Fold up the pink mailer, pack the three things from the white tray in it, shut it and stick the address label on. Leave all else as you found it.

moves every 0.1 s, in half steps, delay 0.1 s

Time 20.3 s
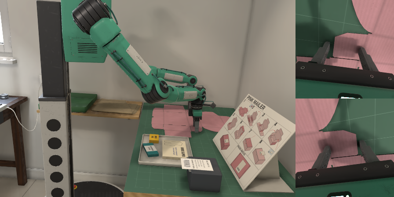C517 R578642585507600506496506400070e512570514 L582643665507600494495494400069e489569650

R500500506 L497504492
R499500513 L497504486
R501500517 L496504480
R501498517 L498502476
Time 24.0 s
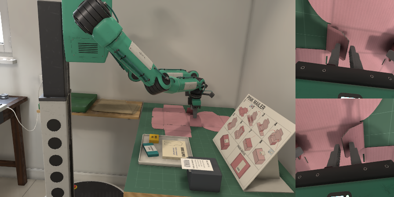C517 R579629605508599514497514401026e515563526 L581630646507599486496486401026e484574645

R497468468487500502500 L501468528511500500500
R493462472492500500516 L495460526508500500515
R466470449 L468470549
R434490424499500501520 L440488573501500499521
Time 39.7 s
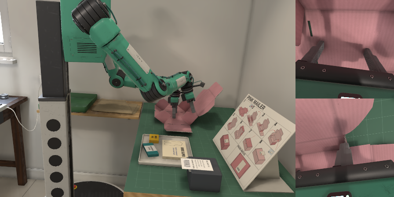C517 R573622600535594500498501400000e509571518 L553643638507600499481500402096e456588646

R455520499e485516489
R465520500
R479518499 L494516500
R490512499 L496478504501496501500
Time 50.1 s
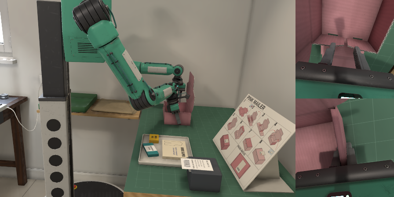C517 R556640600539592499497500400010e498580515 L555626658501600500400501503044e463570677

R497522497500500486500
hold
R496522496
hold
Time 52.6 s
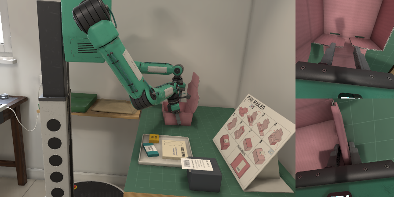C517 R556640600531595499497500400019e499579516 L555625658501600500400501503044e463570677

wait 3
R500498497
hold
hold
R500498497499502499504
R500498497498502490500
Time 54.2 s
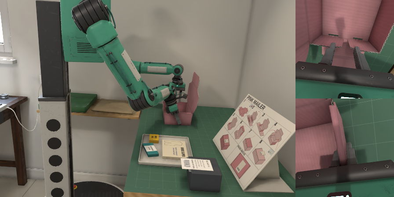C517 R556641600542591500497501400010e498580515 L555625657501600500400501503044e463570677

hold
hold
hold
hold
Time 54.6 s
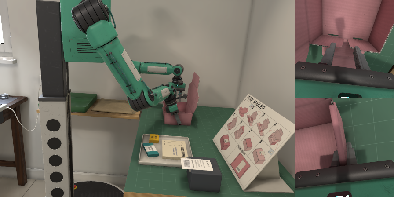C517 R556641600542591500497501400009e498580515 L555625657501600500400501503044e463570677

hold
hold
hold
hold
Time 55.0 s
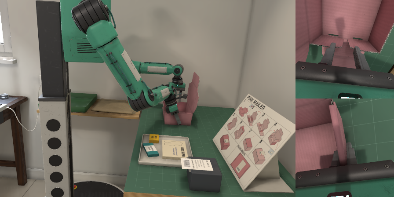C517 R556641600542591500497501400010e498580515 L555625657501600500400501503044e463570677

hold
hold
hold
hold
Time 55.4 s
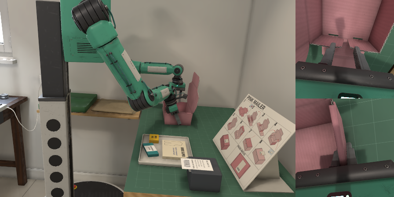C517 R556641600542591500497501400010e498580515 L555625657501600500400501503044e463570677

R494526497498500493510
R494518497499500501500
R494506497497500509500
R497494497498502511500
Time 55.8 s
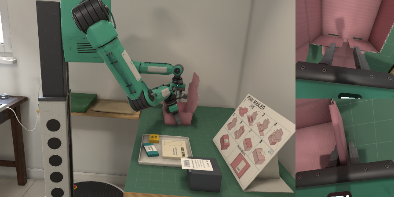C517 R556641600538592500498501400020e498580516 L555625658501600500400501503043e463570677

R500484497499502513500e516488507
R500486497500500508500 L497504497
R500492497500500503503 L497506497
L497510497
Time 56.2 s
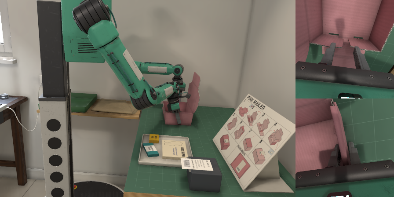C517 R556639600530595499497500400020e500578516 L555625658501600500400501503043e463570677

R499498499 L497512497
L497512497
hold
hold
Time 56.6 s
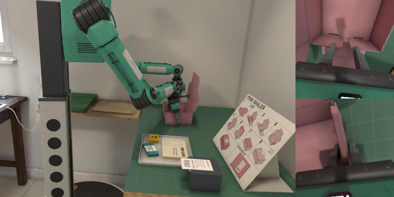C517 R556639600531595499497500400023e500578516 L555625658502600500400502503043e463570677

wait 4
R501500496
hold
hold
hold
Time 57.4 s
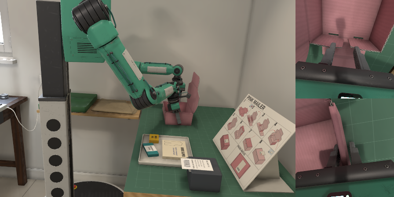C517 R556639600531595499497500400023e500578516 L555625658502600500400502503043e463570677

L498512496500500497495
L498514496500500494489
L498514496500500494500
L500510497501500493500
L497510497
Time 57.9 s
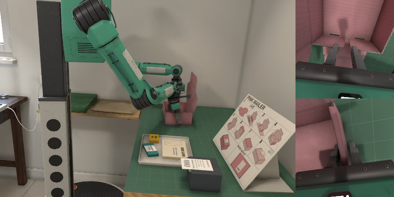C517 R556639600531595499497500400023e500578516 L555626658506600500400506503031e460571677

L497510497
hold
hold
L497512497498500496497
L498514496498500490493
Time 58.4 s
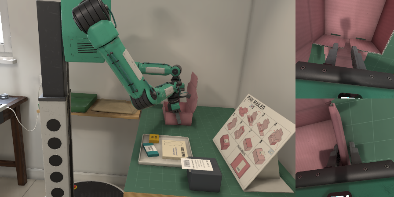C517 R556639600531595499497500400023e500578516 L555626658508600500400508503031e459571678

L500514497500500489500
L500512497501502490500e484510493
L497510497501502493500
L497510497
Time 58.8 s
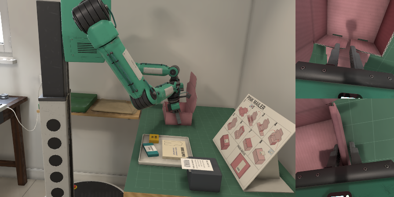C517 R556639600531595499497500400023e500578516 L556627658517599500401517503024e455573678

hold
hold
hold
R507504498500494500500
R514506500500490500477
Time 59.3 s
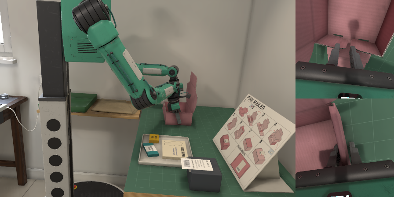C517 R556639600531595499497500400023e500578516 L556627658518598500402518503024e455573678

R513504498
hold
hold
hold
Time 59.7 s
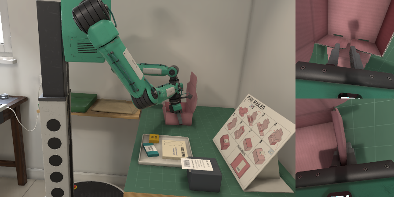C517 R558640600531595501502500400008e501577516 L556627658518598500402518503024e455573678

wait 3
R499498499500500497504
R499500499500500489500
R499504499499500480509
R499514499501500476500
R499522499501500479500
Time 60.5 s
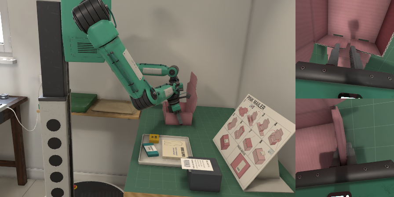C517 R558640600540592501501500400009e500579515 L556627658518598500402518504024e455573678

R496524499
R496522499500498492500
hold
hold
R494508497 L497478497
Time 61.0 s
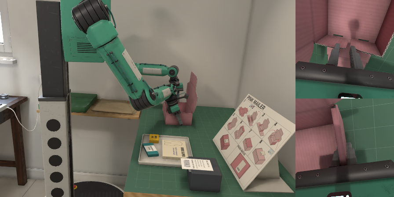C517 R558641600543590501501500400010e499579515 L556627658518598500402518504024e455573678

R496498496500498494490 L498450496500494503500
R498496490 L504452484499470507500
R499496483500500494500 L505476469498446511497
R499498463500502497500 L506492459498434511500
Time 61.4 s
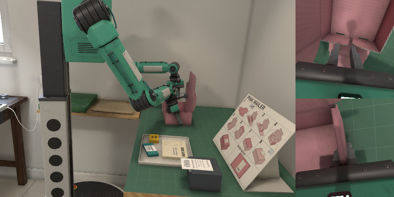C517 R558640600544590501502500400009e499580512 L556620656514599501402514489024e459573675

R497500445500504497500 L506496459499432513500
R496500436e500506445 L506496459498430514500
R498500438499502499500e501504446 L507498469498432511495
R498500438499504499500e498504446 L509516505499432507500
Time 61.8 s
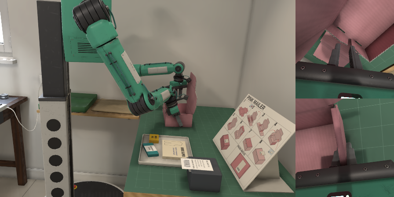C517 R558640589545589500500500400009e498582501 L558619648503600503419504442016e466577663

R498500438 L512532546497430503493
R498500438499504499500 L512540566497430500500
R498500438 L511542570499428499491
R498500438499504499500 L512540569497430497500
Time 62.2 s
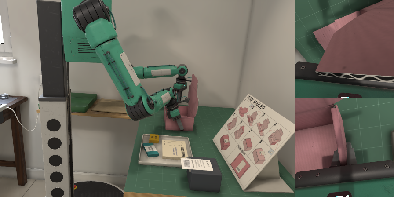C517 R557640576545589499497500400009e496583489 L561626657499600501459501409000e468579659

R498500441 L512536563500436497500
R499500463 L507522539501460499500
R500500486
hold
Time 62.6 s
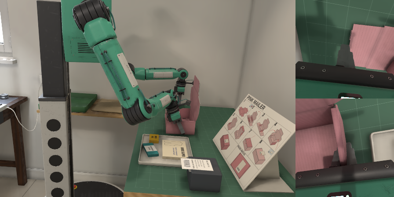C517 R557640566545589498496500400009e494583483 L563633668499600500495500400000e470578658

hold
hold
hold
L499496499
L499494499
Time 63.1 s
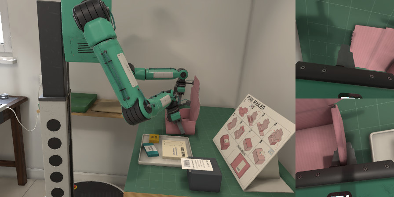C517 R557640566544590498496500400009e494583483 L563633668500600500495500400000e470578658

hold
hold
hold
R499500499503500497500 L493526499499498499500
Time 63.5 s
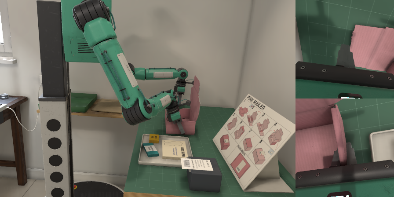C517 R557640566544590498496500400009e494583483 L563632668500600500495500400000e470578658

R500500497506500497500 L490550499
R500500497507500498500 L490548496500498500500
R500500497507500498500 L496528493
R499498499506500497500 L497512486
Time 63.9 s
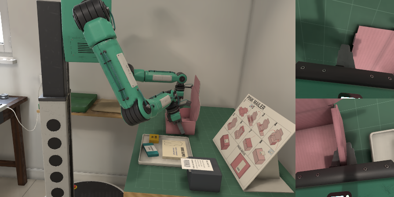C517 R557640566544590502496504400009e493583481 L561642668500600500496500400000e469579656

R499498499 L496502480
R499498499497500497500 L498496485
R499500499494500497500 L498494490
R501500501493500499500e512494511 L498492493
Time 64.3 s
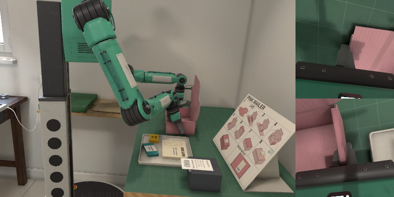C517 R557640566545589500495502400009e493583481 L561642665500600500496500400000e468580655

R500500503494500497500 L498488490
R501498501497500497500 L498470479492500500500
L496448463483500501500
L497432442472500501500
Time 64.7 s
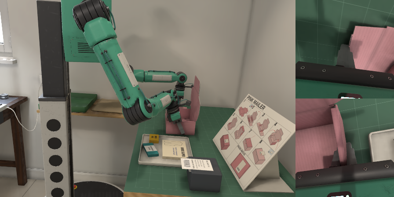C517 R557640566544590498495500400009e495582482 L561635662500600495496495400000e468580655

R500498503 L496428422465500503510
L497436415460500501507
L496450419460500501513e513508463
L496462431465500503500
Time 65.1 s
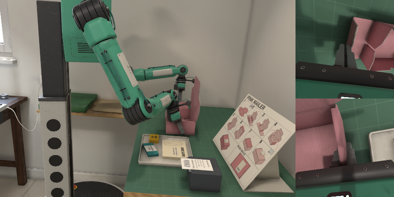C517 R557640566544590497495500400009e495582483 L560623646499595469496469405005e469582650

L498474438469500501538
L498488443476500499500
L497500445483500501526
L496508439494500500500
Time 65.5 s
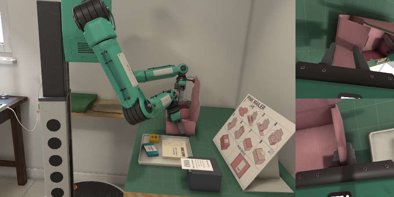C517 R557640566544590497494500400009e495582483 L560620634498588453497453412063e470583643

L496514436506500500500
L496520434518500498500
L497522442527498498492
L497520465529498492500
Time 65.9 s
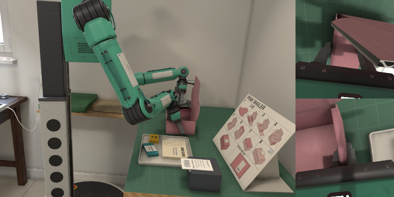C517 R557640566544590497494500400009e495582483 L560624621499593463496463407058e468586636

L497516489528498488495
L497516500526496486500
L497514503524496486496
L497516503522498485500
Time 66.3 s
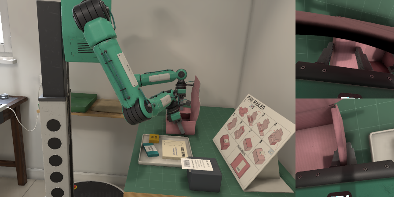C517 R557640566544590498495500400009e495582483 L560627619509598482496482402049e463588635

L499518504519498485497
L499518504519498485500
L499518504519500485495
L497528506512500484500
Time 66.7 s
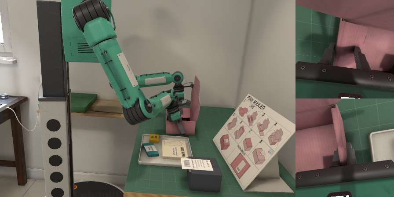C517 R557640566544590498495500400009e495582483 L560631620521598497496498400041e457590636

L496540510507500484492
L498546511504500484500
R499498499498500496510 L498544511501500487492
R499498499500500497505 L499528516
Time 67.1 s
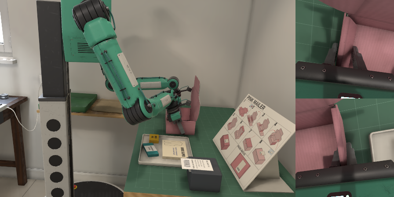C517 R557640566544590498495500400013e495582483 L560639622530595498496499400027e451591636

L499516521
R500502500499498499511 L499510518503498500473
hold
hold
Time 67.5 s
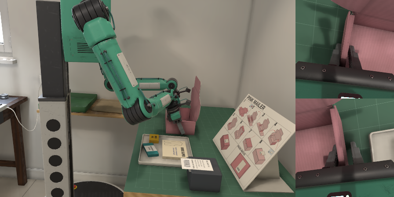C517 R557640566544590498496500400029e495582483 L560640624531595498496499400009e450591637

R500504497500500497500 L499508504
hold
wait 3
L499508504500500497504
L499510504498500487500
